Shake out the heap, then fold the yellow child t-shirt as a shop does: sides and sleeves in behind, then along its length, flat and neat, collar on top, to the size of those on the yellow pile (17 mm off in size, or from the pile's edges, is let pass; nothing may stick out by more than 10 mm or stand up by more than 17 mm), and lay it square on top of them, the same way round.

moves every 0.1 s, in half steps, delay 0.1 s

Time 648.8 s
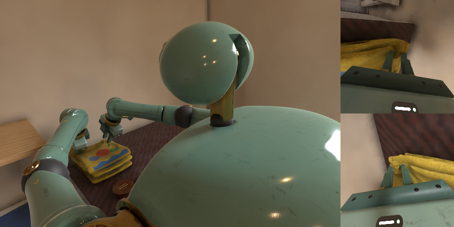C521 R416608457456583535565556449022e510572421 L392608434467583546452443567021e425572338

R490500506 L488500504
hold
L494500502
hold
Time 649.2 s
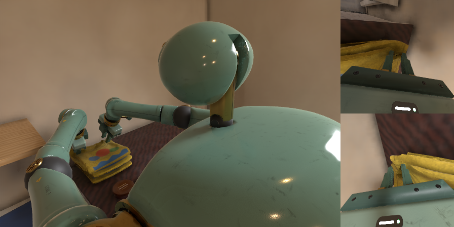C521 R414608458455582535565557450022e509571420 L391608435466582546452443566021e426571340

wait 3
R496502500
R494504502
hold
hold
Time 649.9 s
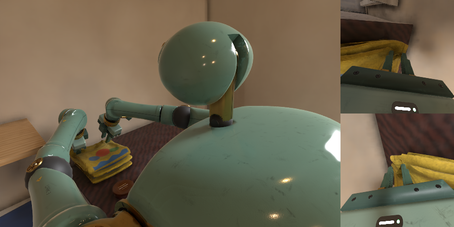C521 R414608458455582535565557450022e508571420 L391608435466582546452443566021e426571340

hold
R500498498 L498496498
R502494498498500498500 L500492498
R502492498 L500490496498500500500
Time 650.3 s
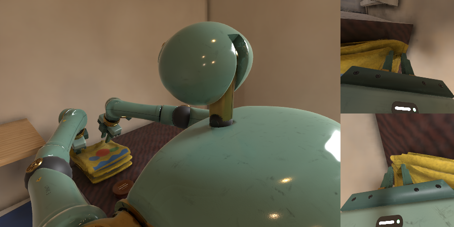C521 R414608458455582535565557449022e508571420 L391607435467582546452443566021e426571340

R502492494498500498500 L500490494498500498500
R512498486498500496500 L508494486496500496500
R518502480496500494500 L514500480494500496500
R512508484 L510506482
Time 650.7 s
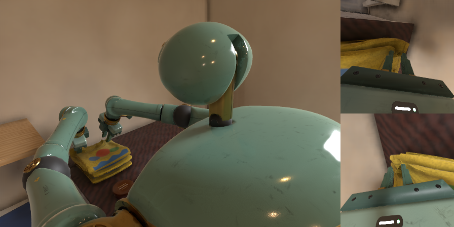C521 R415606457456583534565555449022e509571421 L392606434468583545451445568021e426570339

R504508492 L504512490
R500512498500500498500 L498514496500500498500
R498512498 L496514498
hold
